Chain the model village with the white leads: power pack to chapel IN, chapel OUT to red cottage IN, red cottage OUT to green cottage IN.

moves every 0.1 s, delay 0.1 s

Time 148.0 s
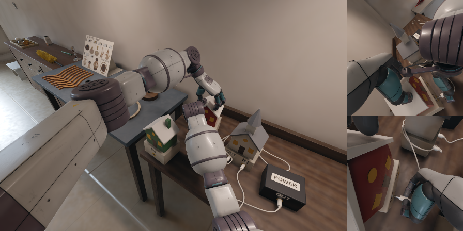C539 R529666410472577557566559453000t523542634i528568637m509556578e546643288 L543619421511598518412501547052t522479653i530405655m506406654e455559336

R503500503501500500500 L501519500t501494500i500503500m500501500
R503501504 L501524500500499500500
R505502508t502512494i502487492 L501526501
R507502516t502511495i501488493 L501526502t505493500
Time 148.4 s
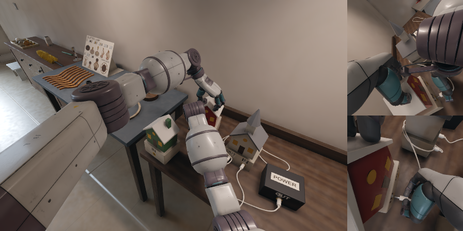C539 R530666413472577558566559453000t523542634i528568637m509556578e547643290 L544621423510597520411499545053t517479653i529406655m506407654e455561338

R510501522i501488493 L501525503
R512500524t504513494i502486492e507492516
R510500521t505515493i503485490
Rt506517492i502483489
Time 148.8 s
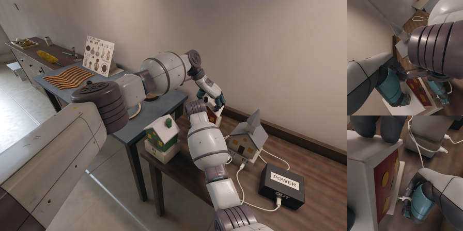C539 R533666418472577558566559453000t520542633i528568637m509556578e548641294 L544621423509597521410499544055t514481652i529405655m506406654e455561338

R505500510t507519491i499484489
Rt508521489i500484490
Rt509522488i502483489 Lt507492501
R502500507t510522488 L501521504t503496501i500502500
